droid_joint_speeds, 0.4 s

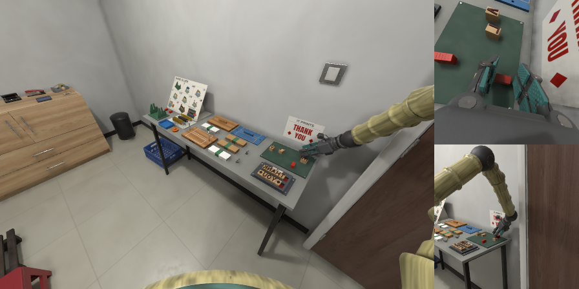R joints 130 35 -12 86 51 -41 58, 829 -540 45, 49 48 -72, 70 -71 0, 41. Torso joints 567. Base. Camera 137 -3 640, 79 -2 -61, -2 -100 0

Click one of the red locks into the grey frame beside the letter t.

[0.00, 0.00, -0.01, 0.00, 0.01, -0.01, -0.01, 0.80, 0.000, 0.000, 0.000, 0.000]
